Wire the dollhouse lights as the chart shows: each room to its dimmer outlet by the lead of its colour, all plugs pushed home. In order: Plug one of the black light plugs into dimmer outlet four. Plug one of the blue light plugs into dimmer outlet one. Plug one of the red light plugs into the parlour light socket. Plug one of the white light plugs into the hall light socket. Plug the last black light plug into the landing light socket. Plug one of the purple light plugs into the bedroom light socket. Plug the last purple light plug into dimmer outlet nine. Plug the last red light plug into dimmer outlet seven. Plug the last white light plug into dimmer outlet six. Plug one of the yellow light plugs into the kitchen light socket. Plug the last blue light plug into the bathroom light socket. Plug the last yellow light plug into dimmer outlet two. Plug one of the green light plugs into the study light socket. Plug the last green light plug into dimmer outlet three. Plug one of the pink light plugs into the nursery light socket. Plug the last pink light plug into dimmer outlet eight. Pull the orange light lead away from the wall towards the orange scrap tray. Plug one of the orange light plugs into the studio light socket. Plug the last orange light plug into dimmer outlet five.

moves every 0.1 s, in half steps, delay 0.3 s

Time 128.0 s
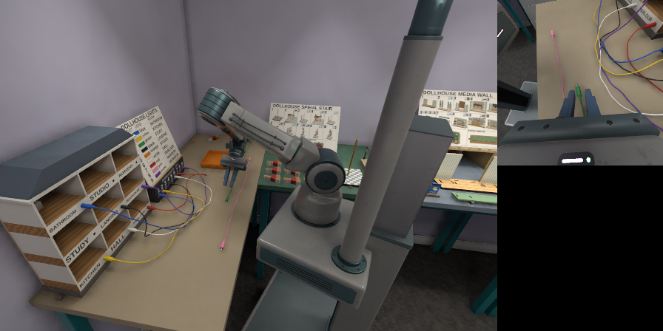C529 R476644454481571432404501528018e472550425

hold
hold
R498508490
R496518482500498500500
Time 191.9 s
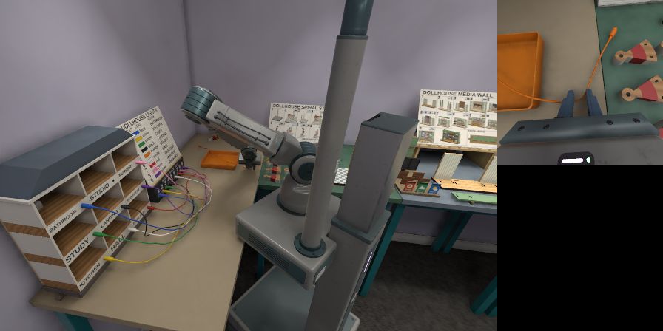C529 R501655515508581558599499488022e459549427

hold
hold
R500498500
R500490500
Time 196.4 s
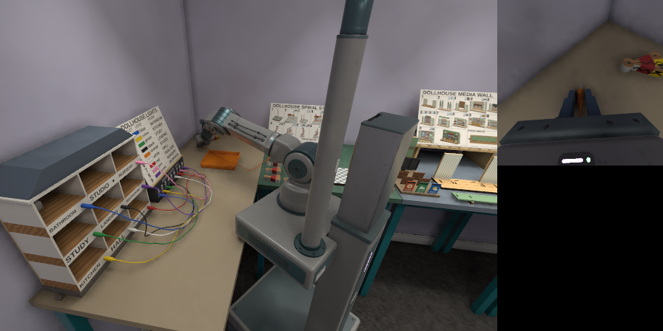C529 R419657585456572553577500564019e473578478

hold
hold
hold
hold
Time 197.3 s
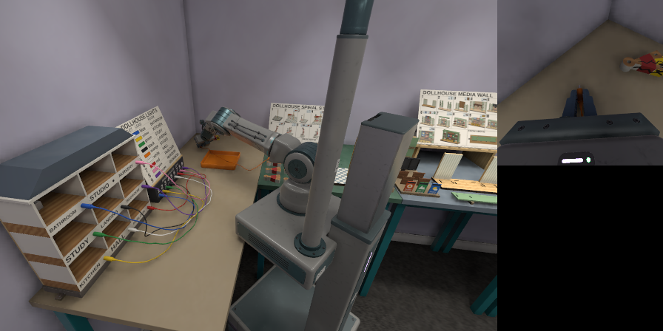C529 R419657585456572553577500564010e472579478

R500502500e480542481
Re482544480
hold
hold
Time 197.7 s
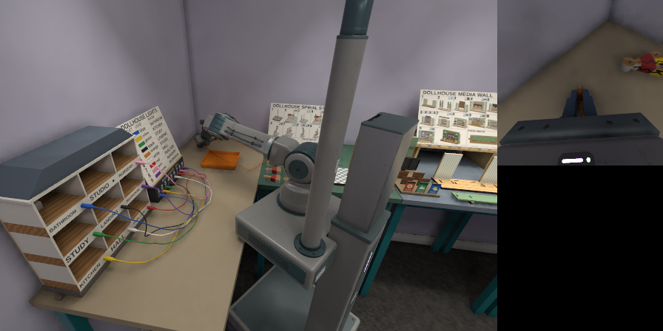C529 R419657585456572553577500564010e468586473

R500502500
hold
hold
hold
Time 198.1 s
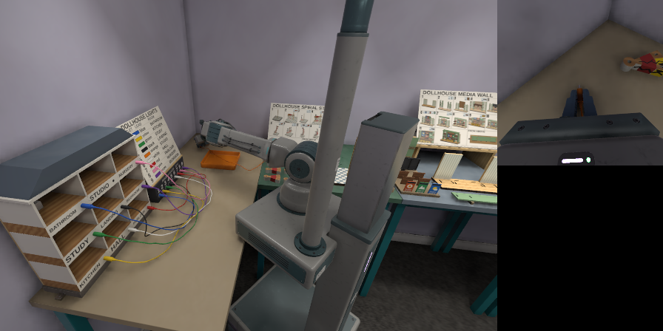C529 R419657585456572554577500563010e467590472

R502494499
R505482497499500498500
R514462491496498497500
R525448482496498497500
R539442464492496493500
R549446449488492488500e463524444
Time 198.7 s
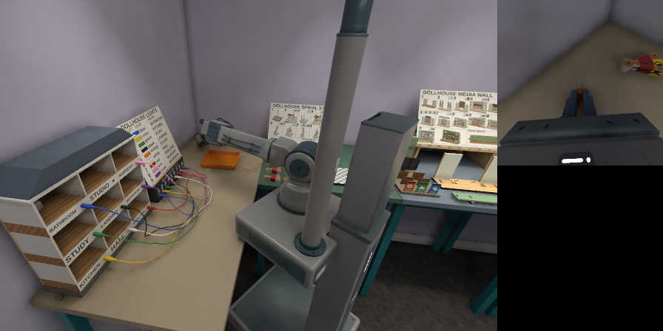C529 R420653584456573553577500564010e466587471

R557448434484490485500
R558454422482488484500
R564446419482490484500e474546453
R567454420481488482500e477572460
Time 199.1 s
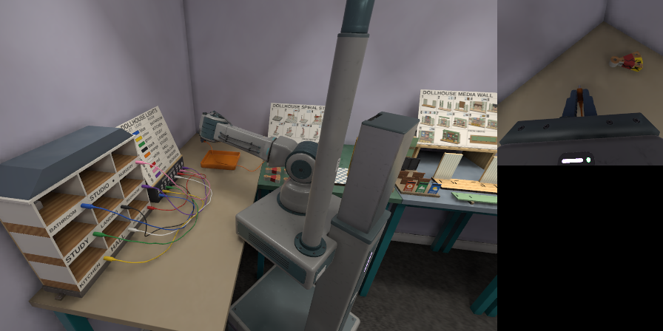C529 R429643575460579545574499567010e460585462

R551466415483486482500
R546464410484488485500
R535476400486488484500e477484438
R518490392486488484500e477494431
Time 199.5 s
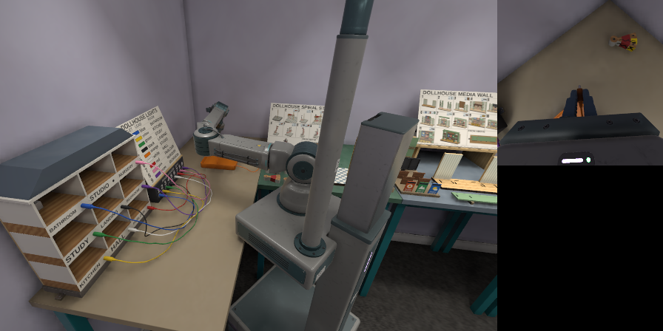C529 R442633559466588533569500573010e456590453

R508496386489488485500e476504421
R508494386490488487500e480498419
R507498387490488487500e483502411
R504500386490490489500e486506409
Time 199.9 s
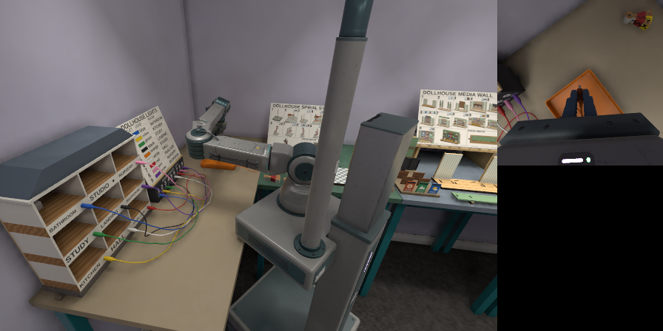C529 R447629538472593523563500578010e451588439

R504496386493490490500e491502409
R506496385494488492500e495506403
R503498384495488494500e500508401
R500494385497488495500e504520401
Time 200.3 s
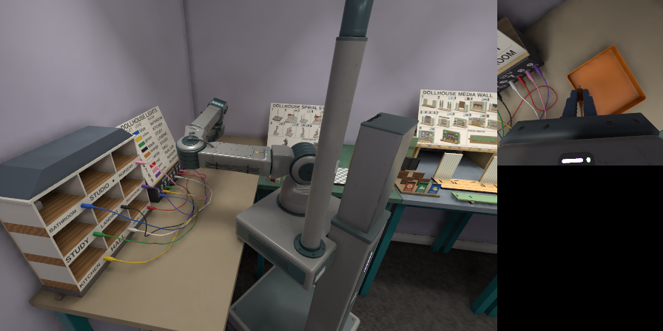C529 R448629515477596516557500582010e448588421

R494492384498488496500e512522397
R489490386499488498500e517520395
R482486387501488502500e524510391
R482486387502488504500e532506390
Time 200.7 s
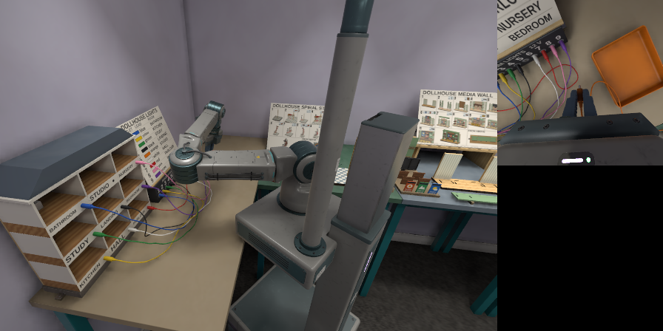C529 R448627492479597513550500587010e450592400

R480482386503488505500e540506391
R481482388502490508500e547504392
R482488387502490508500e555512391
R481482388505488511500e564510395
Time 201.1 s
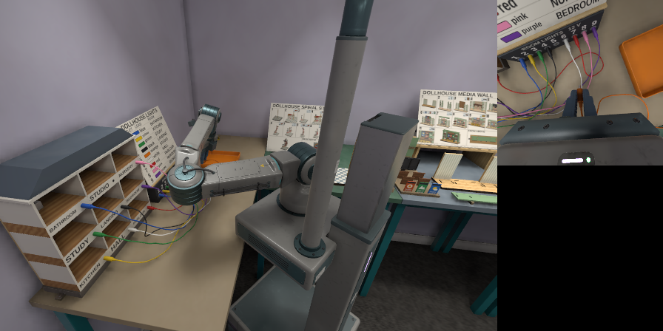C529 R445624469475596512543499590010e456593378

R483486389506488513500e573518395
R482482389505488515500e577522405
R483482389503488516500e582526411
R481480388504488518500
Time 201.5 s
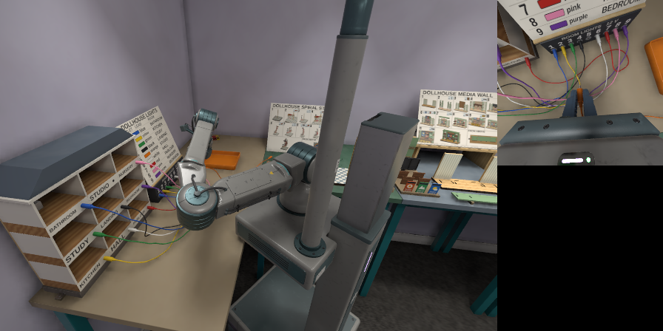C529 R441621446467594513536499593010e469596357

R476476392506490517500
R471468396505490520500e590522434
R465460402506488522500e580526449
R460452406505488524500e567526464
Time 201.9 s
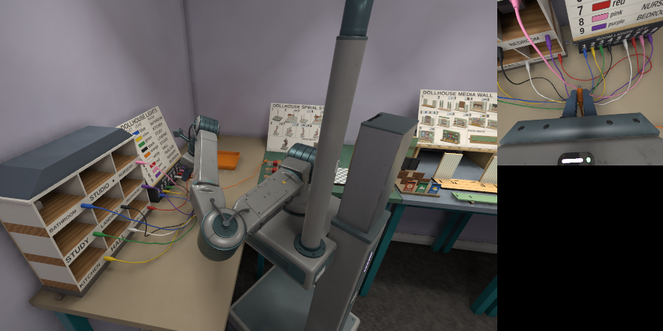C529 R438617424455588514528500596010e487601339

R457448408505488524500e547550482
R454448411504488522500e521572503
R447458425504490518500e507558510
R436466444502492514500
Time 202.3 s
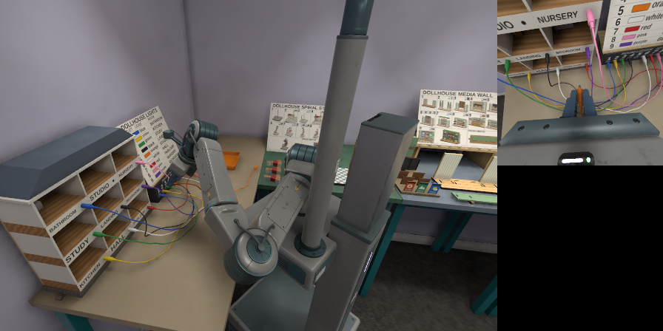C529 R430608405441580513521500598010e501607332

R426478468501496511500e497472495
R423486485e495444489
R437492496e495440489
R456494501e490460498
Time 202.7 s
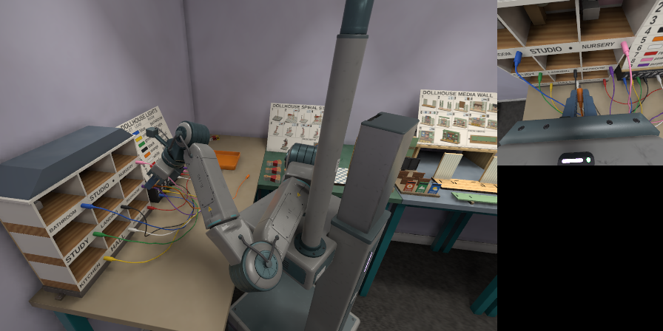C529 R418601392433573511516500599010e501612333

R479498503e492484502
hold
hold
hold
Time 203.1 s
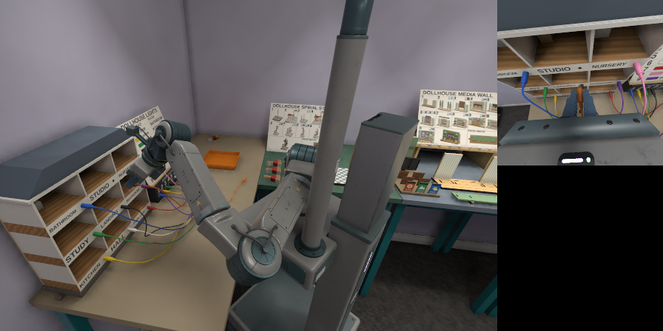C529 R408600392432572511516500599010e500604332

R500500500
hold
hold
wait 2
R495498503501500502500e500490500
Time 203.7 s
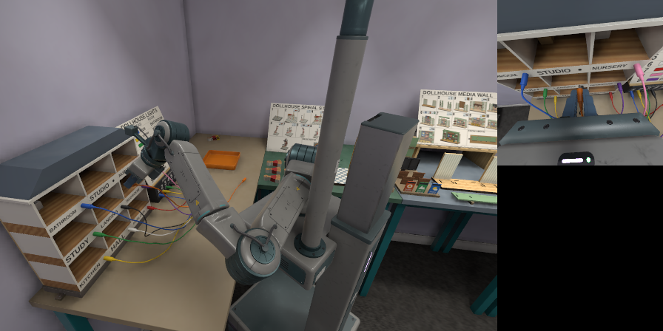C529 R408600392432572511516500599010e500604332

R487496506e499480498
R479494507500500504500e502474495
R475494507501502506500e497482499
R474492506501502506500
R477496507
R481498507
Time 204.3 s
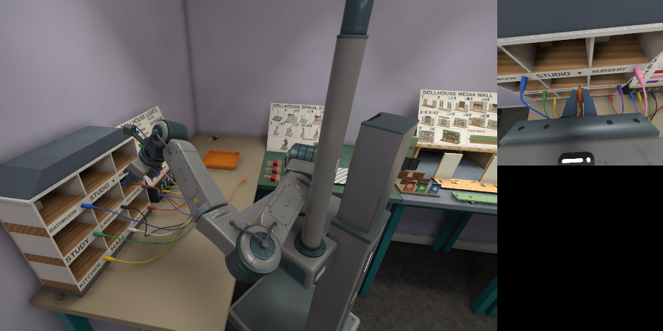C529 R405599393430571511516500599010e499600331

R482498504
R484498503
R484500503
R481500502
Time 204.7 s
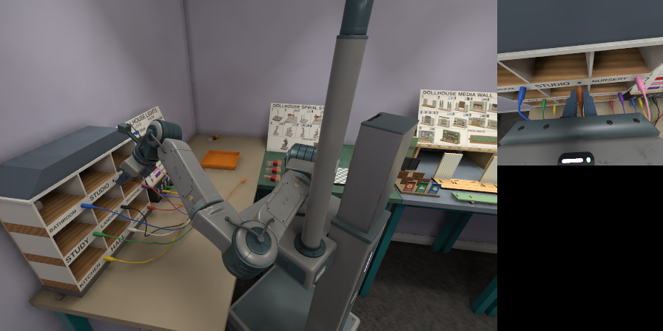C529 R400598394429570512517500599010e497599333

R478500504
R476500505
R478500504
hold
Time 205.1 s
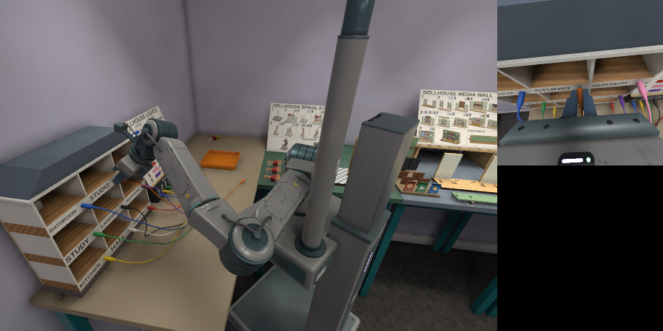C529 R399598394430571512517500599010e495597333

R481500502
hold
hold
R492500502e502514499
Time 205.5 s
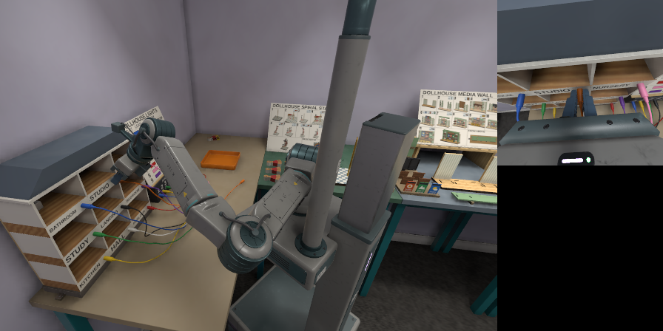C529 R398598394431571512517500599010e495597334

R500500500e507516497
R502500499
R502500499501500502510
R502500499501500502508
hold
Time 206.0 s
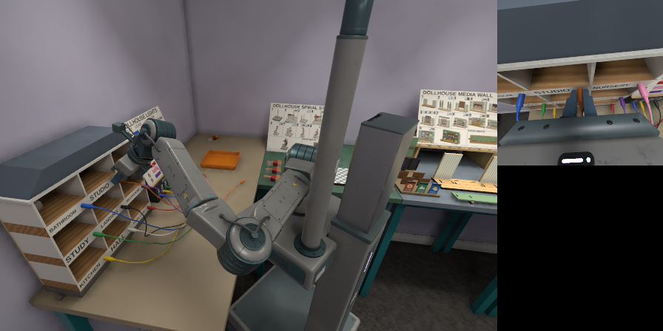C529 R398598394429570512517500599010e495598334

hold
hold
hold
hold
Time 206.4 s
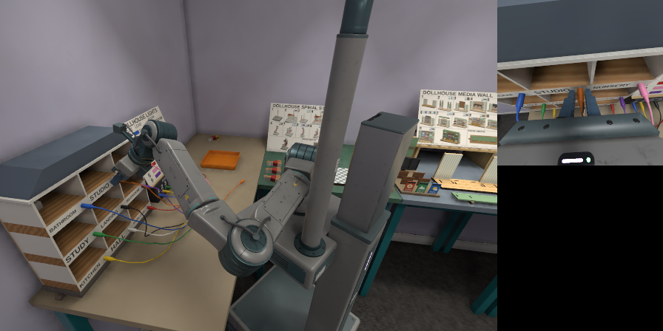C529 R398598394429569512516500599018e496599333

R501500502
R502498504
hold
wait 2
R508496498
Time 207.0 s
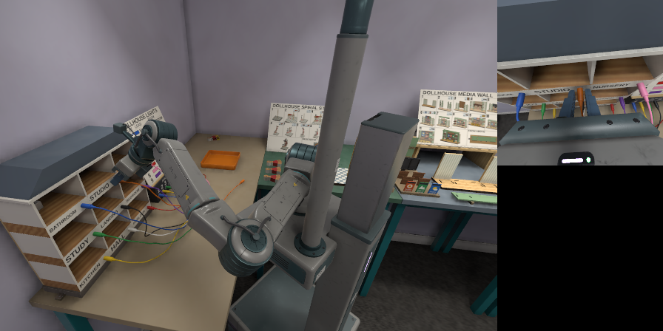C529 R398598394429569512516500599018e496599333

R516490497
R531478496
R544470499
R561466511e519484489
R569466525e505496497
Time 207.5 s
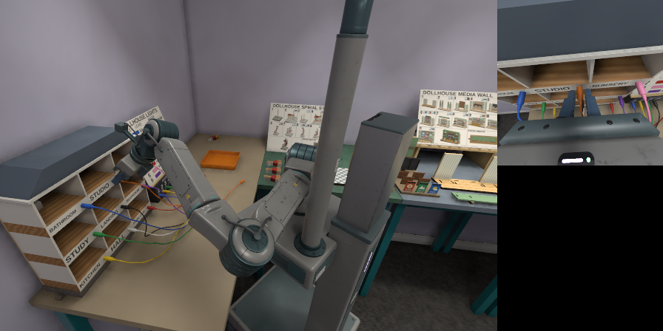C529 R400597394429569512516500599018e498597332

R572468546e495490503
R569472563e486476507
R561482579e471466514
R549490592e458458524
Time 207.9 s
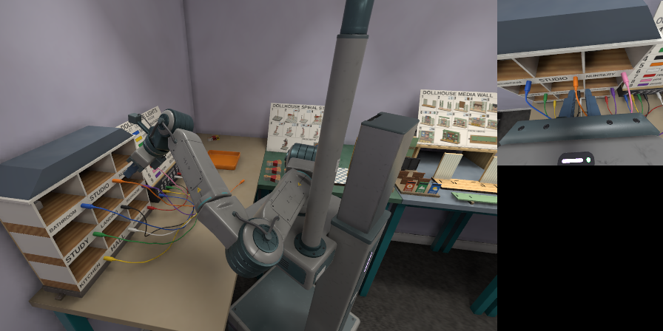C529 R412590397429569512516500599018e500595331

R538500601e441460539
R533502604e442442542
R531506605500502500500
R532508602500504500500
